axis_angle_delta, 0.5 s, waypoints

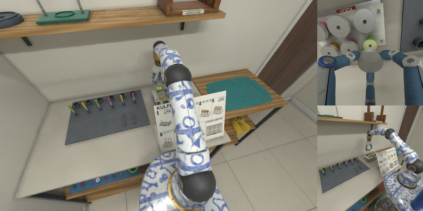R 706 -39 184, 14 -3 -99, 64 77 7, 47, tips 0 -31 146, 28 16 146, -28 17 146. Base. Head -14 50. Camera 14 133 764, 62 -15 -77, -23 -97 0

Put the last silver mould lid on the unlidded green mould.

position: -0.1 0.1 -5.5; rotation: 0.14 0.99 -0.06 0.4; gripper: 3.3; thumb: 0.0 0.9 -0.3; index: -1.1 -0.6 -0.4; middle: 1.2 -0.7 -0.4
base: 0.0 0.0 0.0
